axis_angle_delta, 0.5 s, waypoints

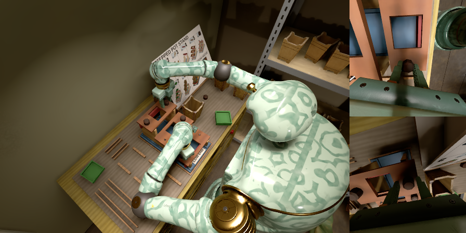R 571 -70 1001, -6 0 -100, -2 -100 0, 43. L 358 80 903, 0 0 -100, -96 28 0, 28. Base. Camera 148 371 1739, 37 -44 -82, -79 -61 -3

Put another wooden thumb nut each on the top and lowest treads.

right position: 0.0 0.0 -0.1; rotation: -0.08 0.19 0.98 0.3
left position: 0.0 0.0 0.0; rotation: 0.00 0.00 -1.00 36.6; gripper: 4.1
base: 0.1 0.1 -0.1
